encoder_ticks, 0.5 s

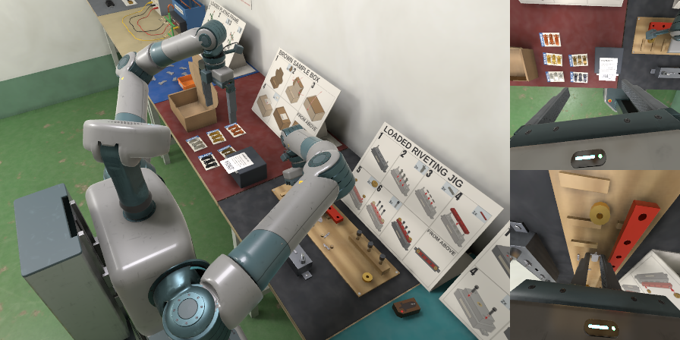R joints 102 -15 -117 69 -74 101 -11, 574 51 843, -2 -57 -82, 100 -3 0, 25. L joints 120 71 -84 118 116 -115 63, 424 411 1092, 0 0 -100, 16 -99 0, 128. Torso joints 595. Base. Camera 28 -600 1804, 33 66 -68, 87 -49 -4
3206,1881,712,2838,1206,3196,1924,25,3409,2851,1096,3389,3372,744,2765,128,595,0,0,2048

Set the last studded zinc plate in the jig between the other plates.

3213,1906,741,2852,1228,3205,1864,23,3409,2850,1096,3389,3372,744,2766,128,595,0,0,2048
